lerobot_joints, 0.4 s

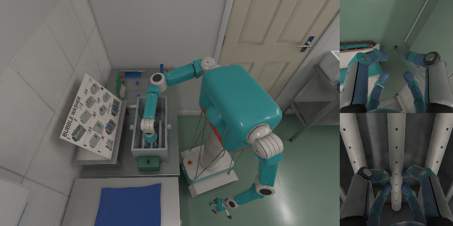R joints 78 25 -76 76 81 -82 -50, 490 -55 856, 0 1 -100, -45 89 1, 22, tips 0 -18 121, 18 0 122, 0 18 122, -18 0 121. L joints -12 24 -32 46 -36 7 -53, 175 371 414, 46 -15 -88, 57 80 16, 40, tips 0 27 123, 26 0 123, 0 -26 123, -26 0 123. Torso joints 442. Base. Camera 534 473 1883, -18 -56 -81, -95 32 -1
{"right_j1.pos": 77.8, "right_j2.pos": 24.5, "right_j3.pos": -76.5, "right_j4.pos": 76.1, "right_j5.pos": 81.1, "right_j6.pos": -81.5, "right_j7.pos": -50.3, "right_grip.pos": 18, "right_thumb_x.pos": 0.0, "right_thumb_y.pos": -17.5, "right_thumb_z.pos": 121.4, "right_index_x.pos": 18.4, "right_index_y.pos": 0.0, "right_index_z.pos": 121.7, "right_middle_x.pos": 0.0, "right_middle_y.pos": 18.3, "right_middle_z.pos": 121.8, "right_ring_x.pos": -18.3, "right_ring_y.pos": 0.0, "right_ring_z.pos": 121.4, "left_j1.pos": -11.7, "left_j2.pos": 24.0, "left_j3.pos": -31.9, "left_j4.pos": 46.3, "left_j5.pos": -36.2, "left_j6.pos": 6.7, "left_j7.pos": -53.4, "left_grip.pos": 31, "left_thumb_x.pos": 0.0, "left_thumb_y.pos": 26.6, "left_thumb_z.pos": 123.2, "left_index_x.pos": 26.4, "left_index_y.pos": 0.0, "left_index_z.pos": 122.8, "left_middle_x.pos": 0.0, "left_middle_y.pos": -26.4, "left_middle_z.pos": 122.9, "left_ring_x.pos": -26.4, "left_ring_y.pos": 0.0, "left_ring_z.pos": 122.8, "t1.pos": 442.0, "forward.pos": 0.0, "left.pos": 0.0, "turn_left.pos": 0.0}

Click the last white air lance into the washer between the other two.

{"right_j1.pos": 76.6, "right_j2.pos": 23.5, "right_j3.pos": -77.2, "right_j4.pos": 74.5, "right_j5.pos": 80.3, "right_j6.pos": -80.4, "right_j7.pos": -51.1, "right_grip.pos": 6, "right_thumb_x.pos": 0.0, "right_thumb_y.pos": 9.5, "right_thumb_z.pos": 101.4, "right_index_x.pos": -19.5, "right_index_y.pos": 0.0, "right_index_z.pos": 89.1, "right_middle_x.pos": 0.0, "right_middle_y.pos": -19.7, "right_middle_z.pos": 89.8, "right_ring_x.pos": 18.7, "right_ring_y.pos": 0.0, "right_ring_z.pos": 89.6, "left_j1.pos": -11.6, "left_j2.pos": 24.3, "left_j3.pos": -32.4, "left_j4.pos": 46.5, "left_j5.pos": -36.1, "left_j6.pos": 6.5, "left_j7.pos": -53.0, "left_grip.pos": 31, "left_thumb_x.pos": 0.0, "left_thumb_y.pos": 26.8, "left_thumb_z.pos": 122.6, "left_index_x.pos": 26.7, "left_index_y.pos": 0.0, "left_index_z.pos": 122.9, "left_middle_x.pos": 0.0, "left_middle_y.pos": -26.7, "left_middle_z.pos": 123.0, "left_ring_x.pos": -26.7, "left_ring_y.pos": 0.0, "left_ring_z.pos": 122.9, "t1.pos": 441.3, "forward.pos": 0.0, "left.pos": 0.0, "turn_left.pos": 0.0}
